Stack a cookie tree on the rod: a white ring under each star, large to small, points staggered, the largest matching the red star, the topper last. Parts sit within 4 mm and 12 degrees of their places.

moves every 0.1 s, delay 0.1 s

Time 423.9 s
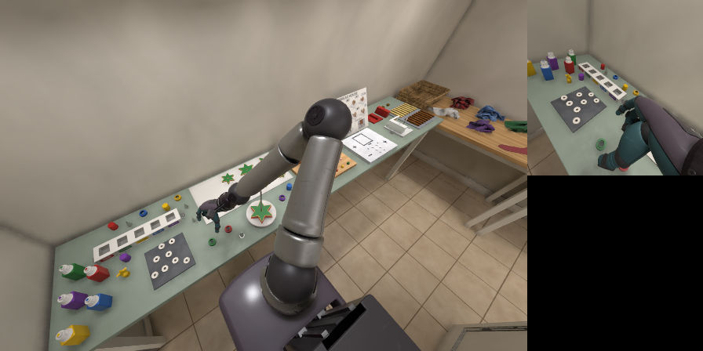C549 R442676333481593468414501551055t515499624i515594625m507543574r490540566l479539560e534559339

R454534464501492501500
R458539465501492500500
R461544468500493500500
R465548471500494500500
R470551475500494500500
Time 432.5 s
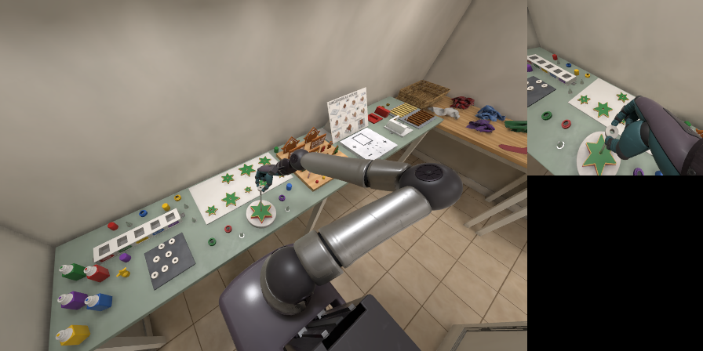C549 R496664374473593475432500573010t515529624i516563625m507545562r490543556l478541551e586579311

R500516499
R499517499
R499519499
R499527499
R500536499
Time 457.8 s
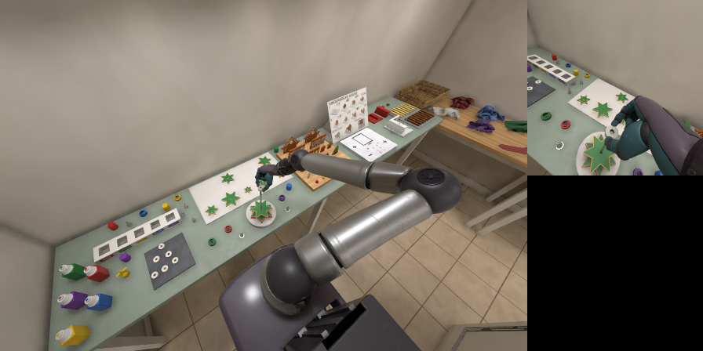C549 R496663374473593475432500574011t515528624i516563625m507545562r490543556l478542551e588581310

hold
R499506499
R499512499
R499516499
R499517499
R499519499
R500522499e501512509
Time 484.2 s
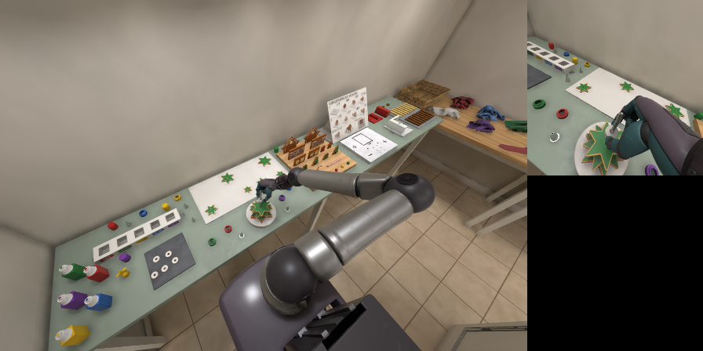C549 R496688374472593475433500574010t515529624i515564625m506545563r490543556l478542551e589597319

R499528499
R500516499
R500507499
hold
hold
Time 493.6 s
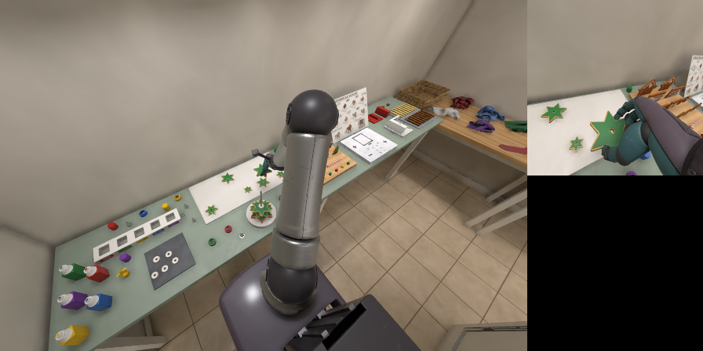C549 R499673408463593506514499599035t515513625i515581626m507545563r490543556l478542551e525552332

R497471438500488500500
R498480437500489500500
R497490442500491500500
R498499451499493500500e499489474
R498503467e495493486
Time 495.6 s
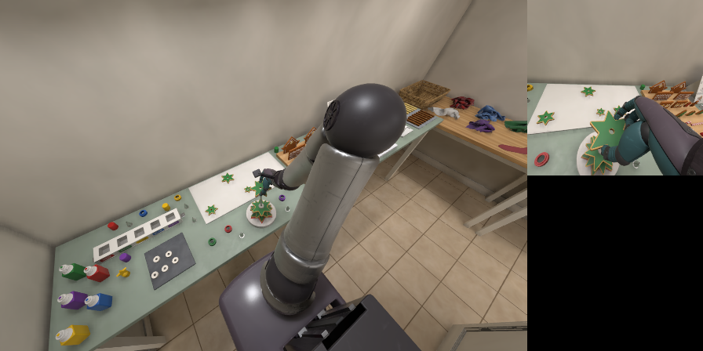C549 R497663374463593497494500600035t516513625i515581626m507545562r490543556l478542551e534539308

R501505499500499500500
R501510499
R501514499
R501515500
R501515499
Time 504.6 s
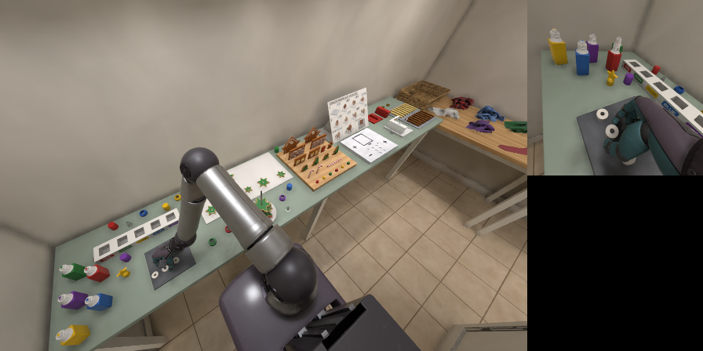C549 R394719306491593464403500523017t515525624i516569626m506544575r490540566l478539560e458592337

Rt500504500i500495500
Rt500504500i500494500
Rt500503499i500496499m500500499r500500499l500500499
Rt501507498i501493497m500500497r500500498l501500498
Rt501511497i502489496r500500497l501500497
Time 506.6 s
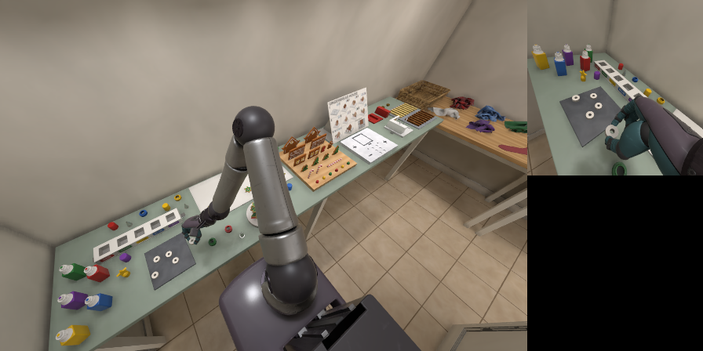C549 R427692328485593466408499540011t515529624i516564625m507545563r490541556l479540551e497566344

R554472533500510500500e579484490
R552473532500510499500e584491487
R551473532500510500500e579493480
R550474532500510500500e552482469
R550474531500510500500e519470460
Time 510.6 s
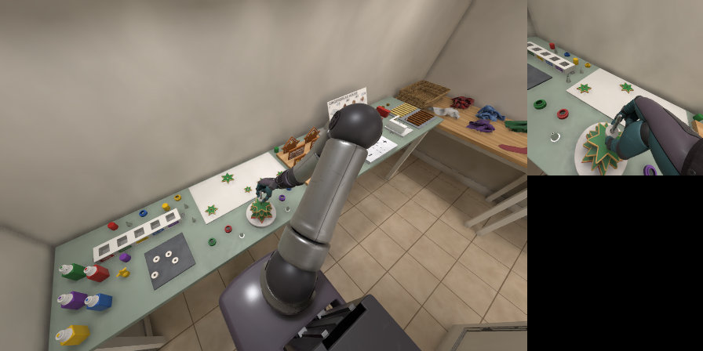C549 R497687374473593475432500573010t515529624i516564625m507545563r490543556l478541551e548561334

R500518499
R500508499
hold
hold
hold
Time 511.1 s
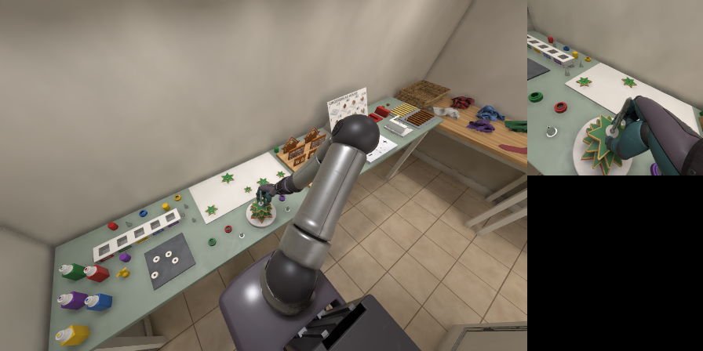C549 R497695374473593475432500573010t515529624i516564625m507545563r490543556l478541551e553569339

Rt500505499i501495499
Rt500501500i500499500
Rt500498500i500502500
Rt500496500i500504500
Rt500490500i500511500m500499503r500499502l500499502
Rt500483500i500518500m500499507r500497503l500499504
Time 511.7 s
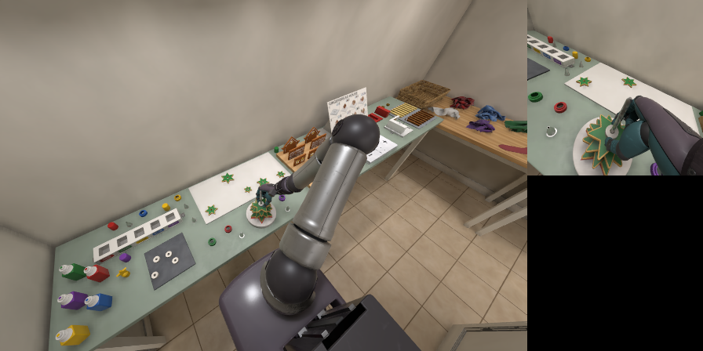C549 R497695374473593475432500573014t515527624i516567625m507545563r490543556l478541551e553569339

Rm500498507r500498506l500499503
Ri500507500m500499507r500499503l501499505
Rm500500505r500500502l501499504
Rr500500502l501499504
Rl500500502
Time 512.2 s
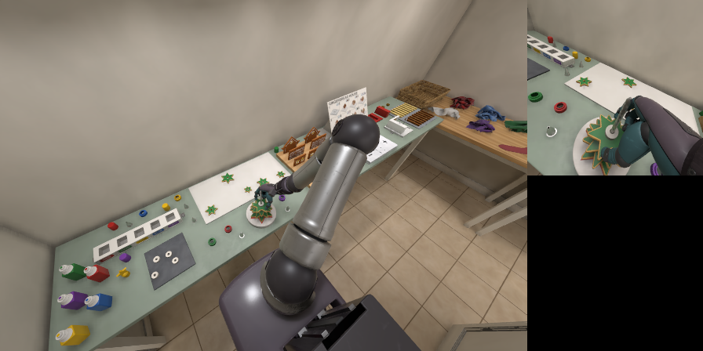C549 R497695374473593475432500573038t515510624i515584626m507543572r490541561l479539557e553569339

Rr500500502
R501495500r500500502
R503485502r500500502
R504475510m500500501r500500502
R504466523
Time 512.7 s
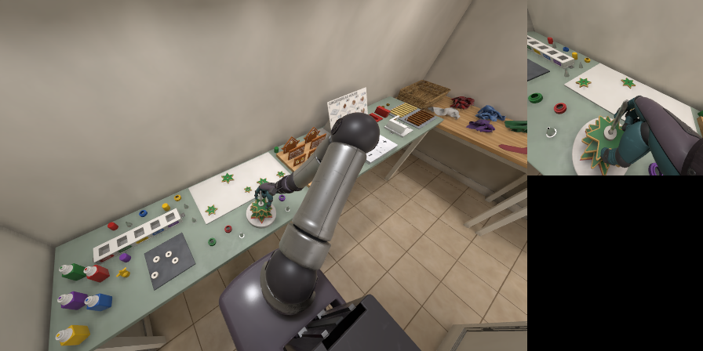C549 R497693374473593475432500573039t515509624i515583626m507543574r490540565l478539559e552567338

R498466536e472482497
R488471547e471491506
R476481551e471502515
R466490551e469510521
R459498548e469517525
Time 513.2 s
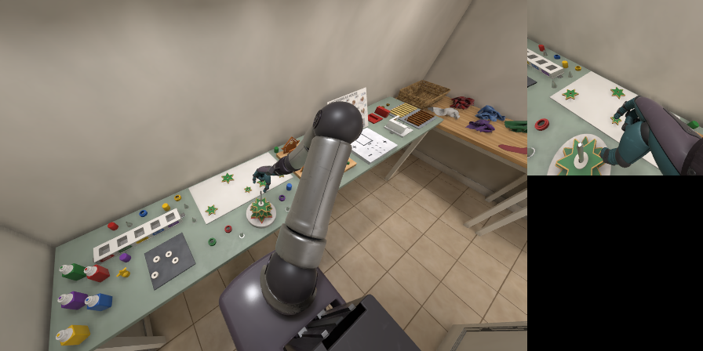C549 R494682390473593475432500573039t515509624i515583626m507543574r490540566l478539559e540561338

R455503545e468521526
R452508543e467525527
R451512540e466528526
R451517539e465533526
R451520537e465537525
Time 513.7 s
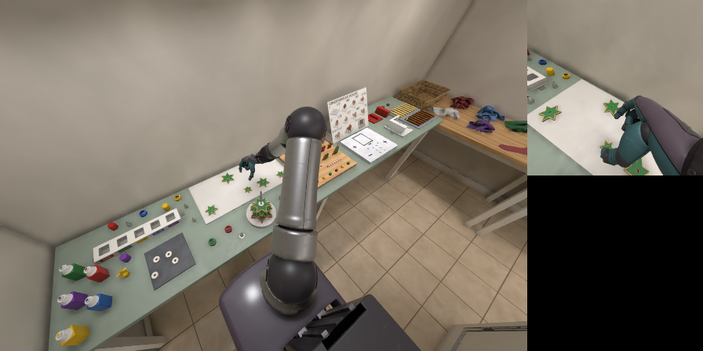C549 R473684411473593474432501573039t515509624i515583626m507543574r490540566l478539559e526570349

R453525536
R455530534
R458536531
R461541529500501501500
R468543525
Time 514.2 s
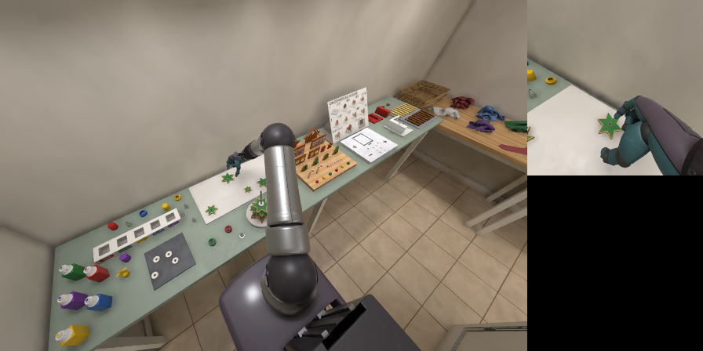C549 R454696426473593474432501573039t515509624i515583626m507543574r490540566l478539559e510588359

R475541520e480556510
R484532513
R492520507
R497510503
hold
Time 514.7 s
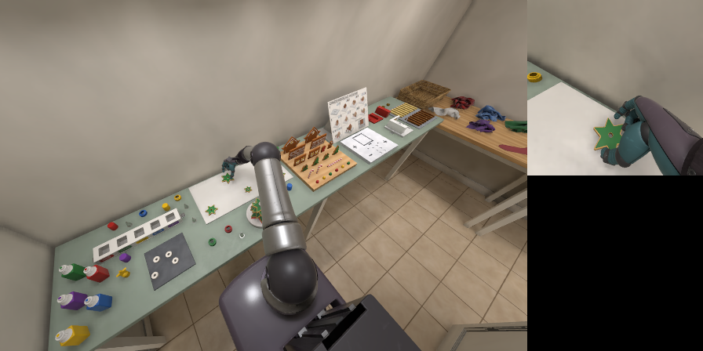C549 R445711433472593474432500574039t515509624i515583626m507543574r490540566l478539559e501608363

hold
hold
hold
R500508500501501500500
R499516501
R499520501
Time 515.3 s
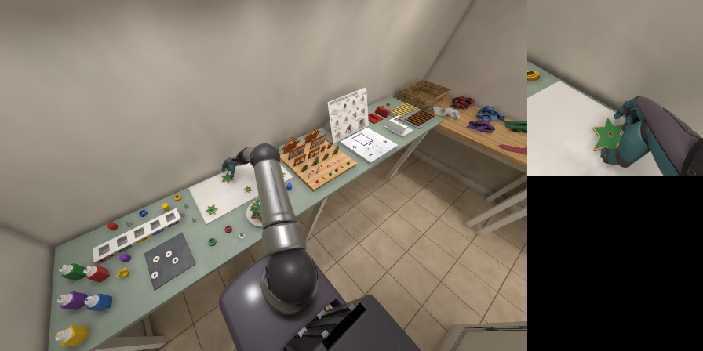C549 R444713434472593475433500574039t515509624i515583626m507543574r490540566l478539559e501610363

R499516501500501500500
R500511500
R500507500
hold
hold
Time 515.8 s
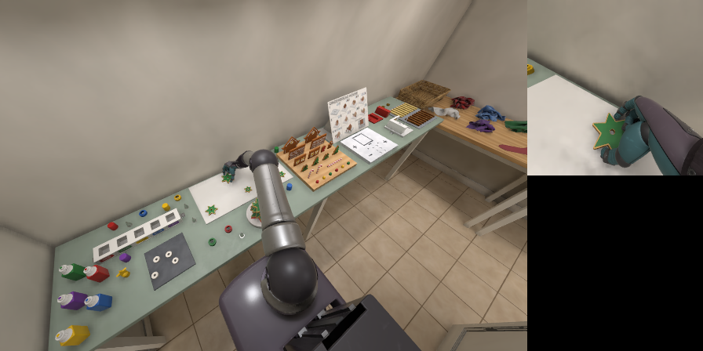C549 R444719435472593475434500575039t515509624i515583626m507543574r490540566l478539559e500617363

hold
Rt500505500i500496500
hold
Ri500496500
Rt499505500i499495500
hold
Ri500495500
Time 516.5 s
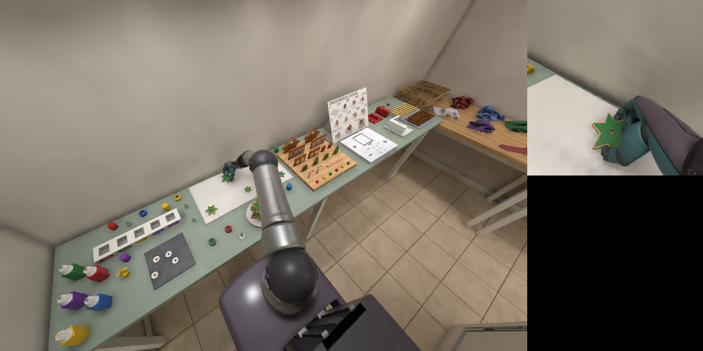C549 R444719435472593475434500575034t516513624i515580626m507543574r490540566l478539559e500617363

Rt500503500m500500499
Rt500508500i501492499m500500497r500500498l501500498
R501499499t500512499i501489498r500500497
R501490498m500500497l501500497
R502479497t500514498i501488498m500500497r500500497
R508464491501501500500m500500497r500500497l501500498e511457497
R515455482m500500497r500500497l500500498e518444495
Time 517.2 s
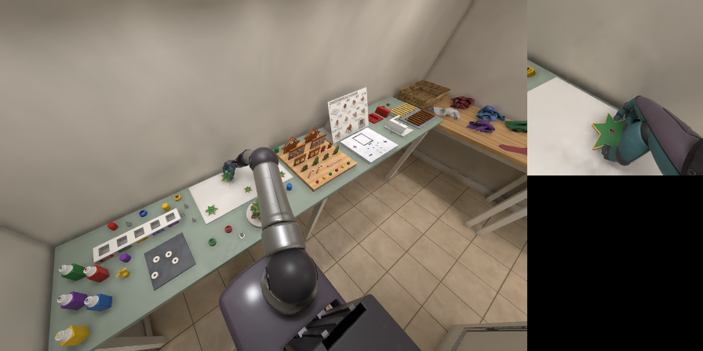C549 R444715434472593475434500575031t515514624i515577625m507544570r490540562l479539556e500614363

R523450473500502500500t501512498m500500497r500500497l500500498e526435491
R528451466500502500500e529435486
R531453462500502500500m500500497r500501497l500501498e531437481
R533456459500502500500e532442477
R535458458499502500500e532446474
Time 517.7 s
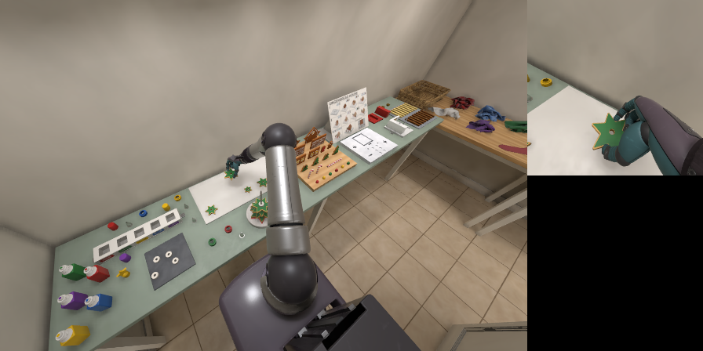C549 R453697424471593477436499577031t515514624i515577625m507544566r491540558l479540553e511588359

R536460457499503500500t501513499m500501498r499501499l500501499e531449470
R536461457e529452467
R536462457499503500500e527455464
R536462456499503500500r500501499l500501499e524457460
R536462456e520458457
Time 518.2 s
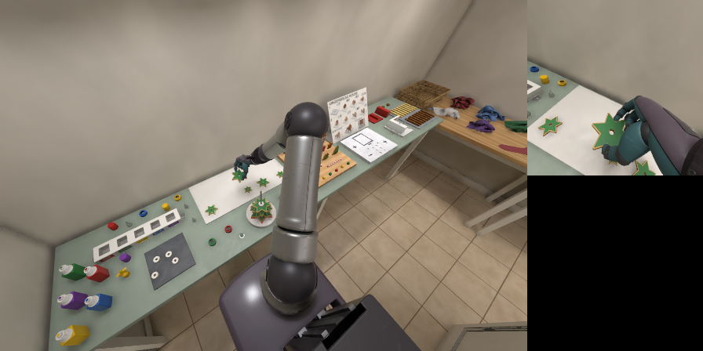C549 R468680407470593478439499579031t515515624i515577625m507545563r490542557l478541552e525565346

R537464455499502500500e516461454
R537467455500502500500e513463453
R539473453500502500500e512468453
R540480453499502500500e510473456
R537490457499502500500e510481465
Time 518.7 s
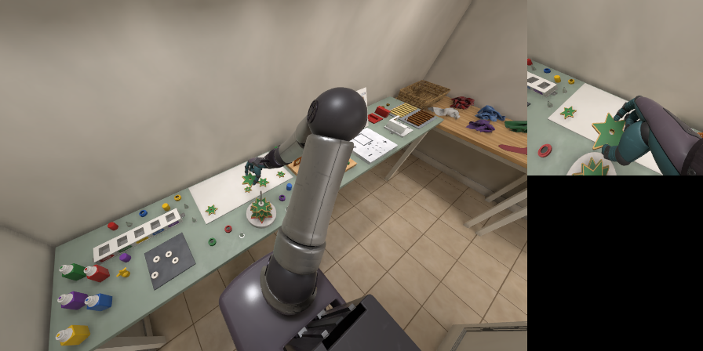C549 R484665388470593480442499582031t515515624i515577625m507545563r490542556l478542551e533548326

R531498463
R520502475
R511502486
R505501494
R503501497
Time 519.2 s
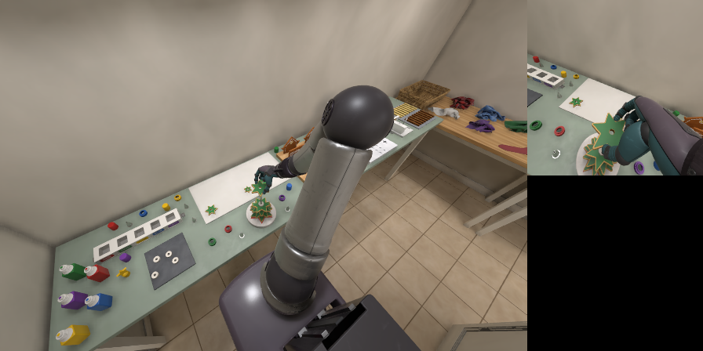C549 R496663374469593480444500583031t515515624i515577625m507545563r490542556l478542551e536543316

hold
hold
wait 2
R500505499
R500511499
R500515500
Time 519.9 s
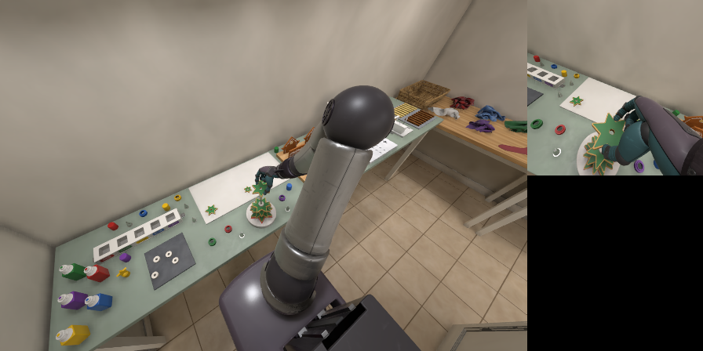C549 R497664374469593479444500583031t515515624i515577625m507545563r490542556l478542551e537543316

R501516500
R501517500
R501519499
R500527499e520521519
R500536499
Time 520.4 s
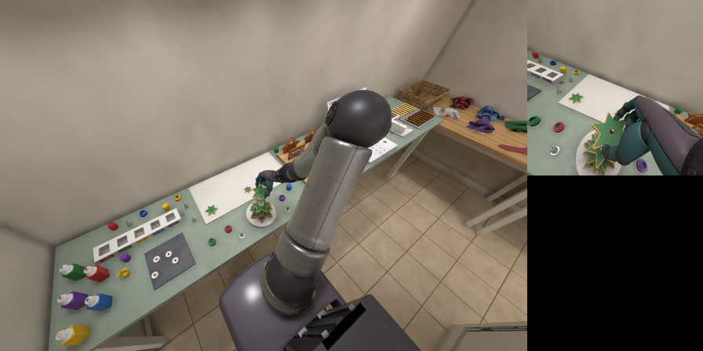C549 R497671374469593479444500583031t515515624i515577625m507545563r490542556l478542551e541548322

R500544499
R500545499
R500538499
R500528499e523529515
R500516499e516519508
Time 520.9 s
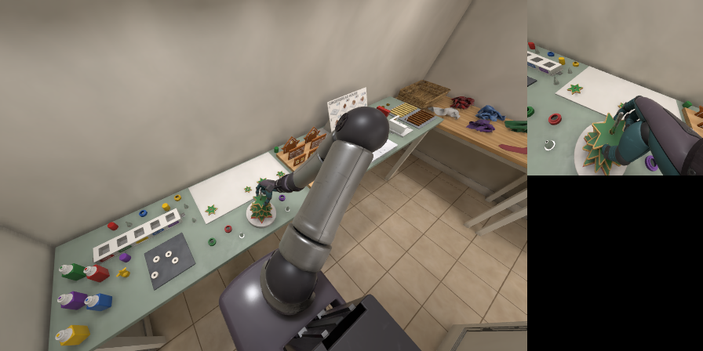C549 R497688374469593479444500583031t515515625i515577625m507545563r490542556l478542551e552562333

R500508499e510510503
Re504504501
hold
hold
Rt501510499i501491499r500501500
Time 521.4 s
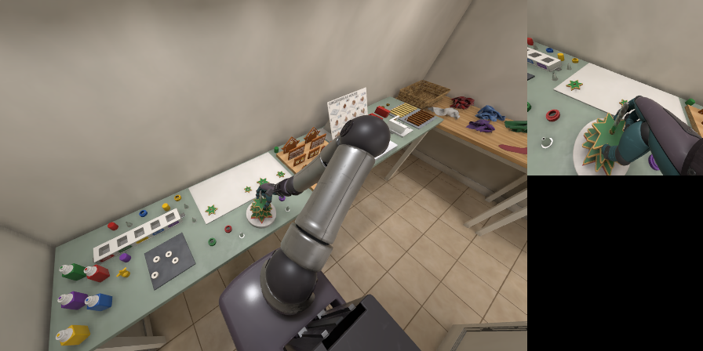C549 R497693374469593479444500583031t515515625i515577625m507545563r490542556l478542551e556567335

Rt500503500i500497500r500501500
Rt500499500i500501500r500499500
Rt500497500i500503500r500499500
Rt500495500i500505500
Rt500494500i500506500m500499505r500499504l500498503
Rt500497500m500498507l500499503
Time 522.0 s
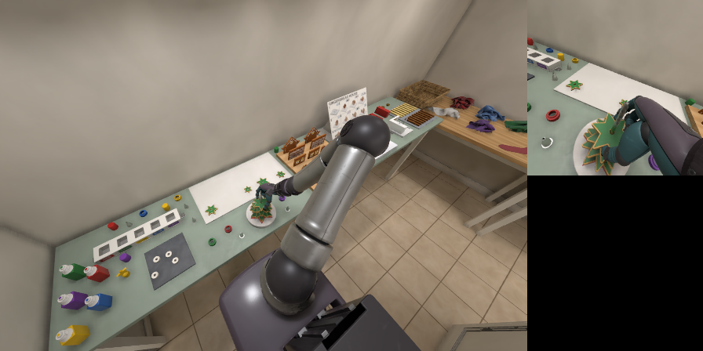C549 R497693374469593479444500583036t515511625i515580625m507545563r490542556l478542551e556567335

Ri500502500m500499507r500499507l501498506
R501498499t500501500m500500506l501500503
R502490500r500500504l500500503
R504478501500499500500m500501503l500500502
R504463503500497500500r500500502
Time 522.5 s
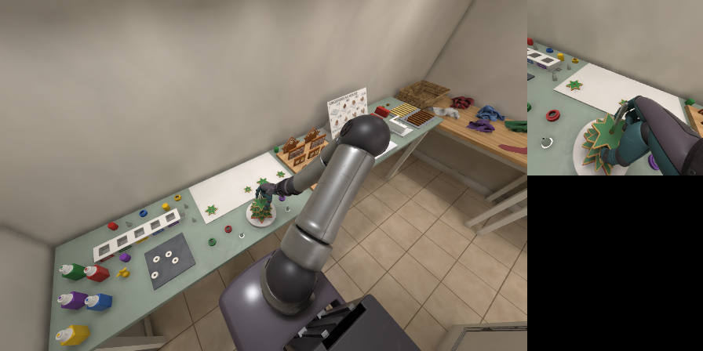C549 R497692374469593479444500583040t515509625i515585625m507543573r490541564l478540557e555566335

R501451502500495500500
R490448496500493500500l500500501
R478451488500492500500e465464469
R463464478500491500500l500499501e472473474
R453476471500489500500e477482482
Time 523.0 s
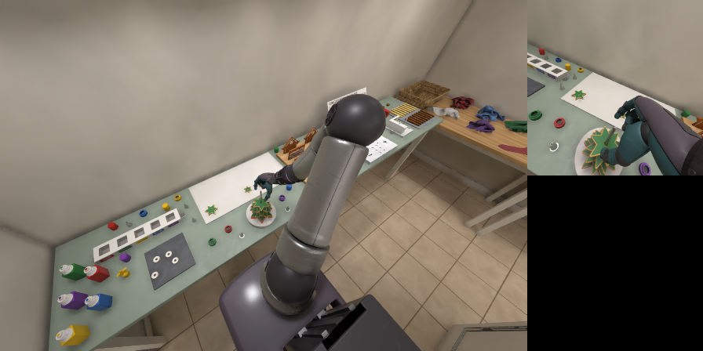C549 R495674374471593477438500579040t515509625i515585625m507544574r490541566l478540559e541550325

R447489466500488500500e481490493
R445498464500487500500l501500500e484496501
R445504463500487500500e487502509
R445508463500487500500e488507515
R445510464500486500500e489511521
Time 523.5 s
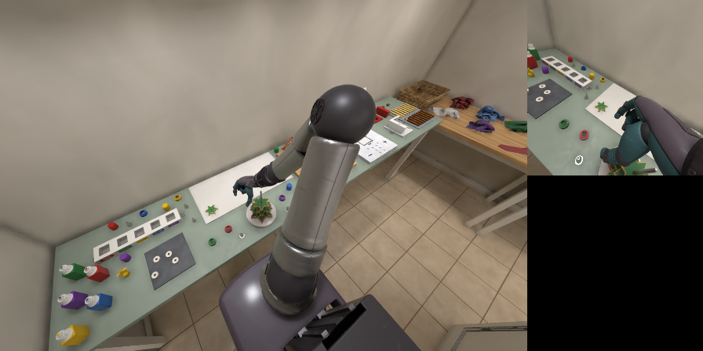C549 R473668360476593473425500567040t515509625i515585625m507544574r490541566l479539559e532545321

R445513464500486500500
R446515464500486501500
R447517464500486501500
R448518465500485501500e485531538
R448520465500485500500e483538541
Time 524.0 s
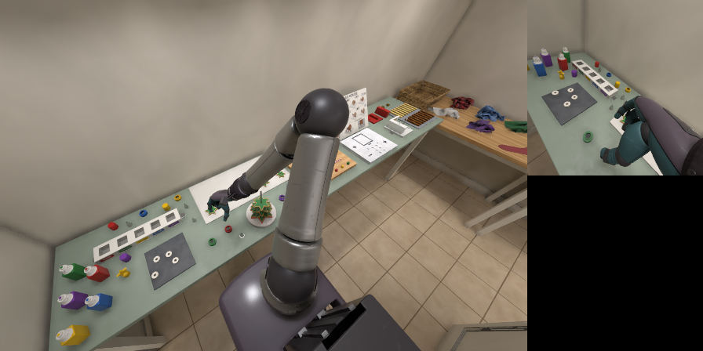C549 R450674344482593468413500550040t515509625i515585625m507544574r490541566l479539559e527552333

R448523465500486500500e487549546
R449525466500487500500e491564550
R451527466500487500500e489573549
R452529468500487501500e478571541
R453532470500488501500e465564531
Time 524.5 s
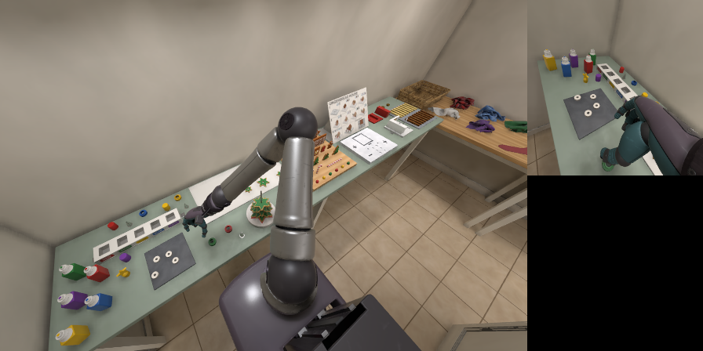C549 R428685329490593464405501530040t515509625i515585625m507544574r490541566l479539559e521574352

R454536470500489501500e455557521
R457540471501490500500e452554514
R460542473501491500500e452551508
R467540477500493500500e458545503
R474534482500495501500e467538500
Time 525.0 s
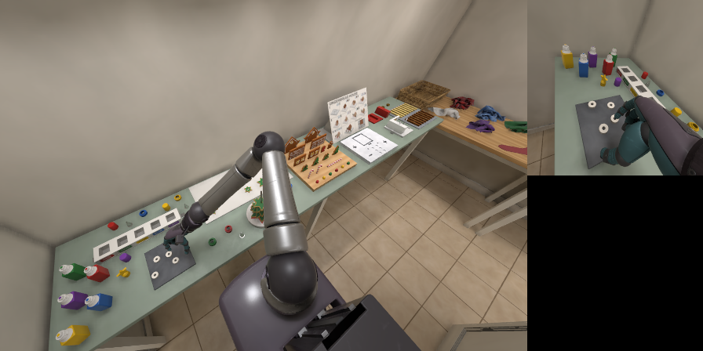C549 R409701317496593463401501513040t515509625i515585625m507544574r490541566l479539559e502598362

R484524489500497501500e479526499
R492513494e488516499
R498506498e496508500
Re499504500
hold
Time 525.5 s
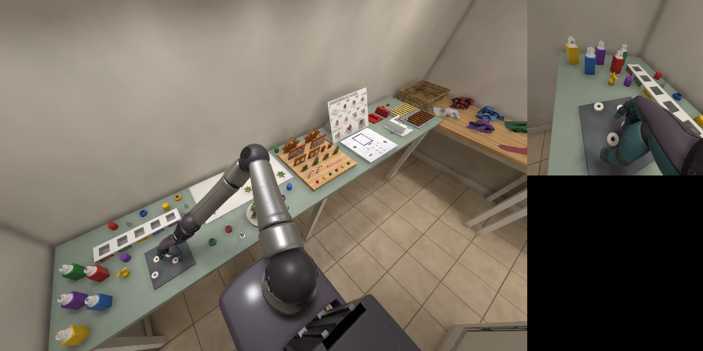C549 R401711312497593463400500508040t515509625i515585625m507544574r490541566l479539559e493609361

hold
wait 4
R502499500
hold
hold
hold
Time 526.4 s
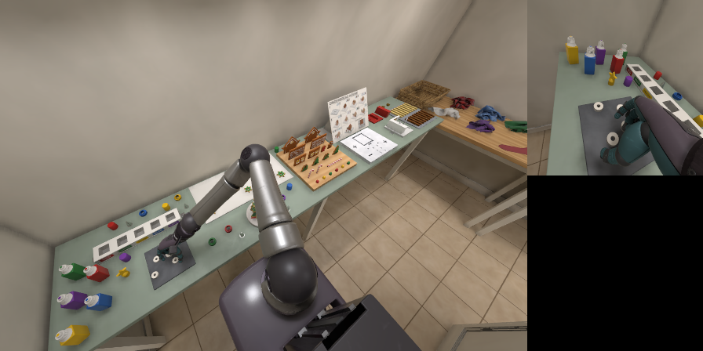C549 R401711312497593463400500508040t515509625i515585625m507544574r490541566l479539559e493609361

R502502502t500505500i500494500
R502505504t500511500i500488500
R502509505
R502511505500499500500t500502500i501497500
R502513503t500507499i501493499m500500498r500500498l500500498
R502512502t500499500i500498500m499500500r500500501l500500501
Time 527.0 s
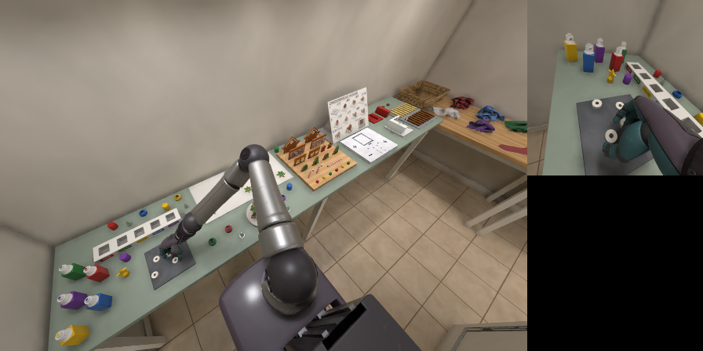C549 R402714313497593463400500508026t515518625i515574626m507544574r490541566l479539559e492609361

R502511500t500504499i500494499m499500500r499500500l500500499
R502509500t499500500i500502500m500500501r500500501l500500501
Rt500501500
hold
hold
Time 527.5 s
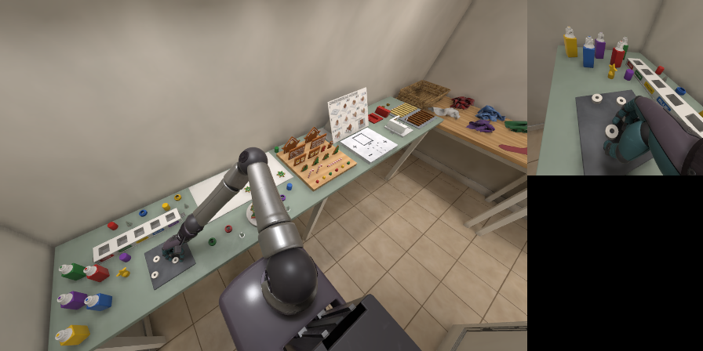C549 R402718314497593463400500508022t515521624i516572625m506544574r490540566l479539559e491612361

hold
Rt500505500i499497500
hold
Ri500496500
R501500499t500504500i500496500
Rt500504500i500496500
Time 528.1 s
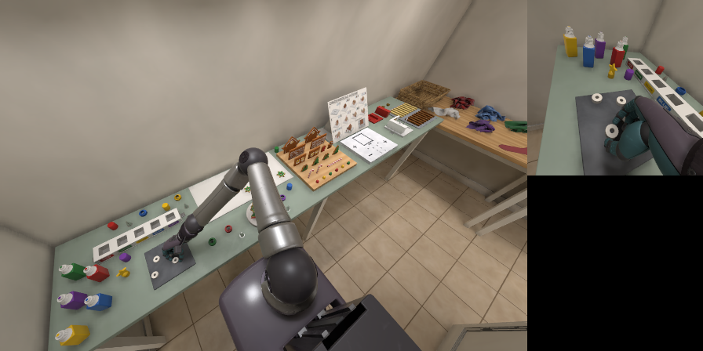C549 R402718314497593463400500508017t515525624i515570625m506544574r490540566l479539559e491613361

Ri500496500
Rt500500499i500499500
Rt500504499i501495499m500500499r500500499l500500499
Rt500509498i501491498m500500497r500500497l500500497
Rt501511497i502490497l501500497
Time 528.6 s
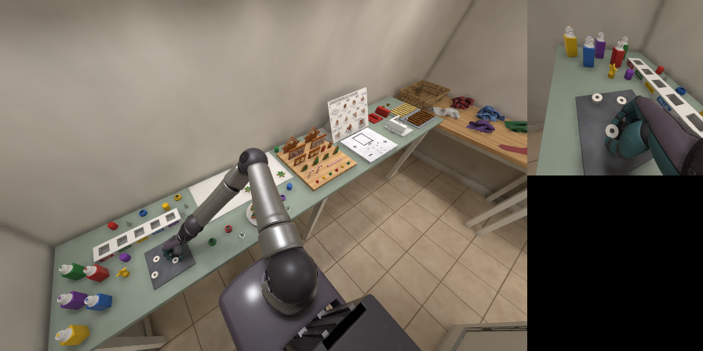C549 R402718314497593463400500508013t515528624i515567625m507544574r490540566l479539559e492613361

R501493500i501491497m500500497r500500497
R501483499t501511497i501490497m500500497r500500497l501501498
R505471502500501500500m500500497l501501498
R513463506500503500500t500510498m500500497r500500497l500500498
R525460514500505500500m500500497l500500498
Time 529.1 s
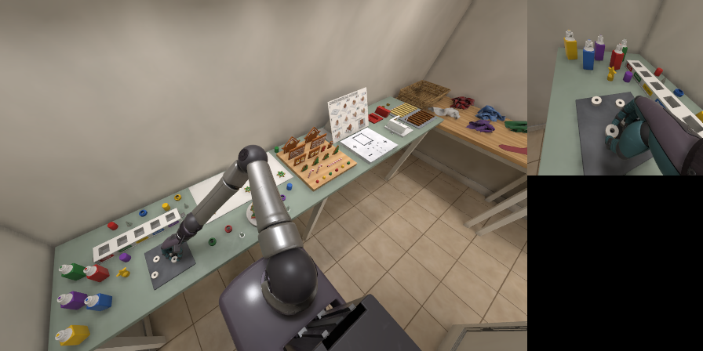C549 R402714314497593463400500508010t516530624i515565625m507544569r490540561l479540555e492608361

R538459521500507500500m500500497r500500497l500500498
R547461526500509500500
R552464529500510500500m500500497r499501498l500501498
R554467530500512500500
R554468530500512500500
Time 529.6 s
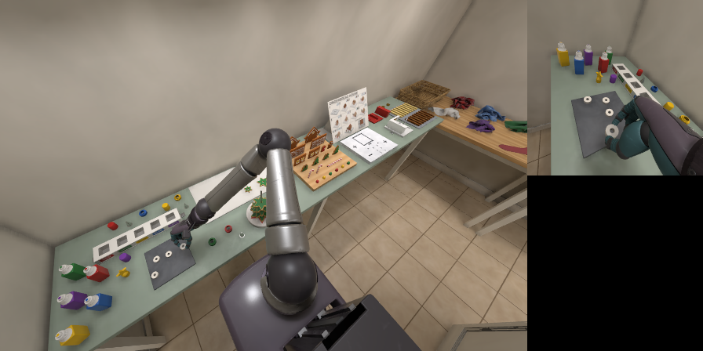C549 R417697324493593464402500519010t516530624i515565625m507544564r490541558l479540552e511592360

R555470530500513500500m500501499r500501499l500501499e541445471
R555471531500514500500e527437462
R555473531500514500500e518438457
R555473531500514500500r500502499e510440453
R556473531499514499500e507447452
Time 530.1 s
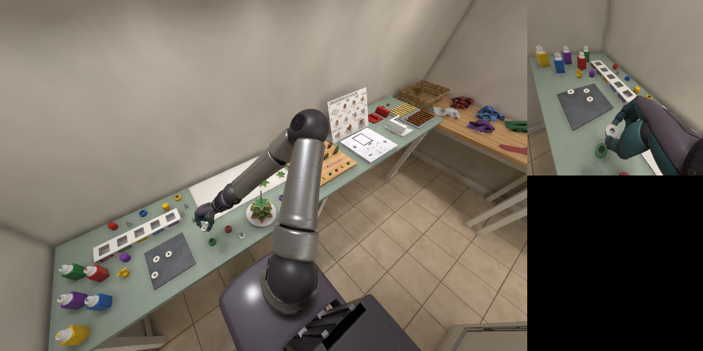C549 R440684338485593466408499538011t516530624i515565625m507545562r490542556l478542551e529569348

R556473531499515499500e505454452
R556473532500514500500
R556474532500514500500
R556474533500513500500
R556476533500513500500e503480468
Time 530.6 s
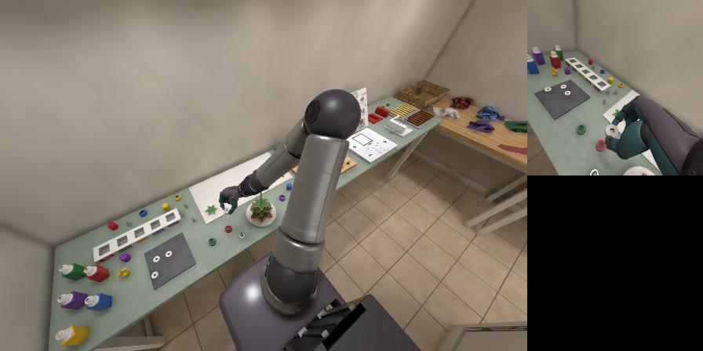C549 R463673353478593470418499557011t516530624i515565625m507545562r490543555l478542551e532549328

R557478533500512500500e505486475
R558481534500511500500e507491482
R554485532500509499500e507496489
R548491528500507499500
R536496521
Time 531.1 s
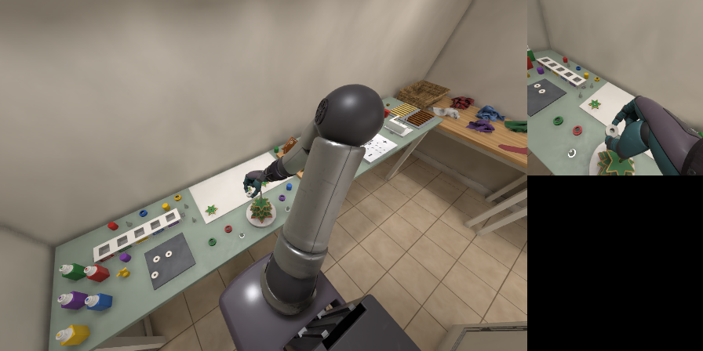C549 R487664368473593474429499571011t516530624i515565625m507545562r490543555l478542551e534543318

R522500512500503500500
R511501506
hold
R502500500
hold
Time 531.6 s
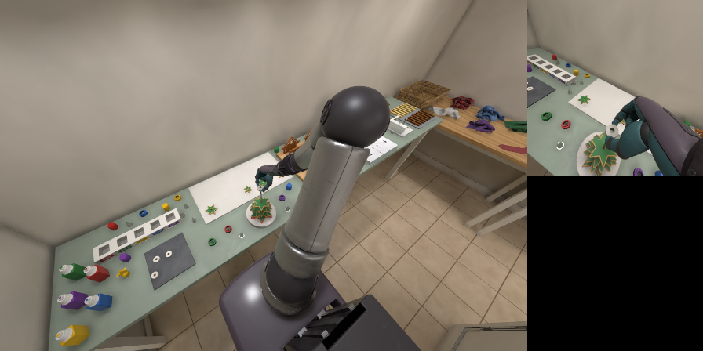C549 R497663374473593475432500574011t516530624i515565625m507545562r490543555l478542551e536544318

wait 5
R499500499
hold
hold
hold
R501505498
R501510498
R501514498
